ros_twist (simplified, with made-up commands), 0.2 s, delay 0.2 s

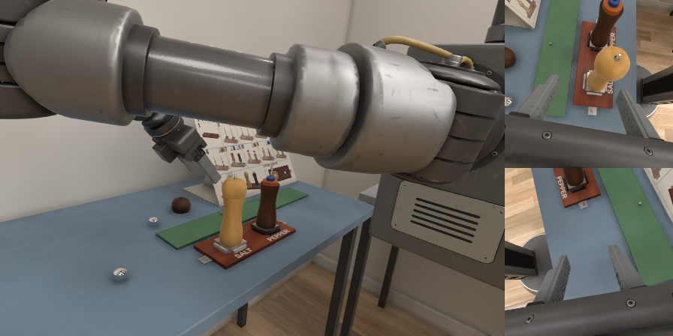R 440 -242 163, 6 64 -76, 100 -8 0, 52. L 481 215 193, -3 -65 -76, -100 5 0, 75. Camera -19 605 392, 65 -71 -28, -72 -69 9

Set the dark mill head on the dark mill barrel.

right_twist: {linear: {x: 0.000, y: 0.000, z: 0.000}, angular: {x: 0.00, y: 0.00, z: 0.00}}
right_gripper: {position: 0.052}
left_twist: {linear: {x: 0.187, y: -0.023, z: -0.119}, angular: {x: 0.03, y: 0.01, z: 0.13}}
left_gripper: {position: 0.072}
